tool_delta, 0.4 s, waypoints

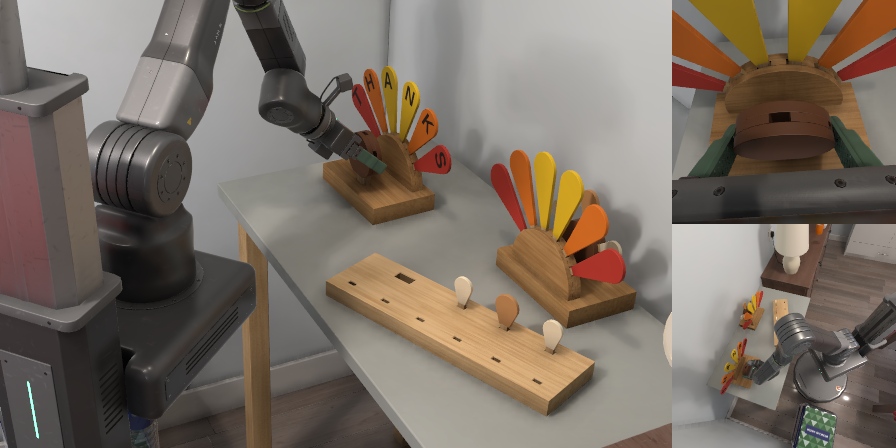R 68 848 1692, 67 66 35, 46 0 -89, 85. Base. Camera 934, 1 51 86, 100 -1 0

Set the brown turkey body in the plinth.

R486500512500500500490
